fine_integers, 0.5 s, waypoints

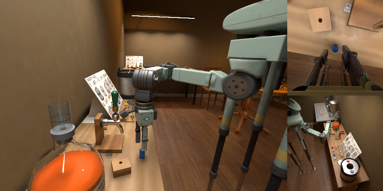R 622 -14 72, 0 0 -100, 0 -100 0, 42. Base. Camera 737 430 403, -24 -93 -29, -97 24 3
62242,-1378,7191,-31385,17,-18,4189,0,0,0

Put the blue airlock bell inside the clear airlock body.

62244,-1378,5946,-31394,4,17,4187,2,-1,0
